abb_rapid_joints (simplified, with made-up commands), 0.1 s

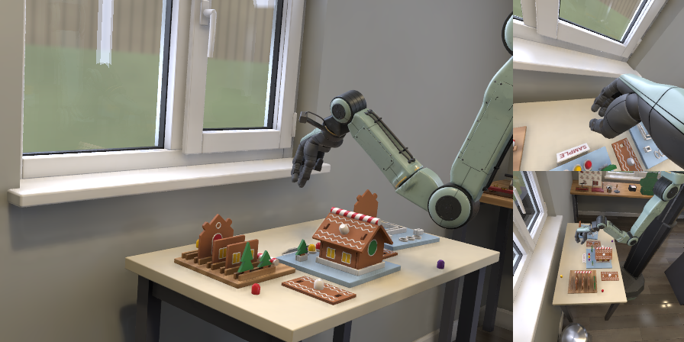R joints 25 11 120 -24 -94 45, 543 -286 197, 23 -2 -97, 24 -97 8, 15, tips 20 39 148, 31 73 149, 8 74 149, -13 49 79. Torso joints 688. Base. Camera 524 1464 501, 8 -98 -17, -99 -9 8
MoveAbsJ [24.8,11.4,119.8,-24.0,-94.1,45.0], v10, fine, tool0;
g_MoveTo 15.1;
Set_thumb [20.0,39.1,148.2];
Set_index [30.8,72.9,149.5];
Set_middle [8.2,73.7,149.2];
Set_ring [-13.4,48.7,79.2];
Set_torso [687.8];
Set_base [0.0,0.0,0.0];

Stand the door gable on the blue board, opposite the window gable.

MoveAbsJ [23.1,10.7,120.4,-17.8,-90.4,43.0], v300, fine, tool0;
g_MoveTo 15.5;
Set_thumb [19.0,38.3,148.5];
Set_index [30.7,73.8,150.1];
Set_middle [8.2,73.2,149.8];
Set_ring [-13.4,48.7,80.2];
Set_base [0.2,0.0,0.0];
